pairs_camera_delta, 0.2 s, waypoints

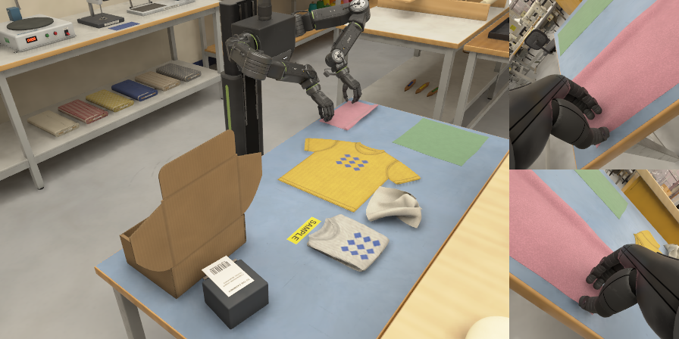R 303 -224 1908, 6 84 53, 76 30 -57, 19, tips 13 24 105, 18 55 106, 3 56 106, -10 56 102, -24 58 92. L 437 -318 2042, 6 84 54, -76 -31 57, 20, tips 13 -23 104, 17 -55 105, 3 -56 105, -10 -56 102, -23 -58 92. Base. Camera 882, -4 -84 -55

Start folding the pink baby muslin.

R: position x=+0 y=+2 z=+1 rotation rx=+0.0 ry=+0.1 rz=+0.2 grip=+1 thumb thumb_x=+0 thumb_y=+0 thumb_z=+0 index index_x=+0 index_y=+0 index_z=+0 middle middle_x=+0 middle_y=+0 middle_z=+0 ring ring_x=+0 ring_y=+0 ring_z=+0 little little_x=+0 little_y=+0 little_z=+0 | L: position x=+0 y=+2 z=+1 rotation rx=-0.1 ry=+0.0 rz=+0.0 grip=-1 thumb thumb_x=+0 thumb_y=-1 thumb_z=+0 middle middle_x=+0 middle_y=+0 middle_z=+0 ring ring_x=+0 ring_y=+0 ring_z=+0 little little_x=+0 little_y=+0 little_z=+0 | base forward=+0 left=+0 turn_left=+0.0
